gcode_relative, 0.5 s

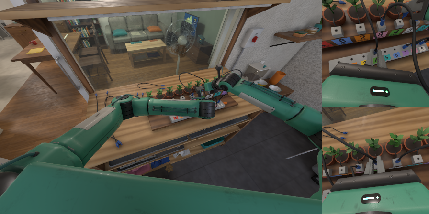R 735 -209 137, 65 31 -70, 43 -90 0, 11. L 594 -144 92, 70 4 -72, 6 -100 0, 11. Base. Head 6 49. Camera 134 7 598, 65 8 -76, 11 -99 0

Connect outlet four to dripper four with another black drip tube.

T1 G91 G1 X-0.8 Y-1.3 Z-21.0 A0.0 B0.0 C0.0 S0.0
T2 G91 G1 X2.1 Y-1.4 Z-18.0 A0.0 B0.0 C0.0 S0.3
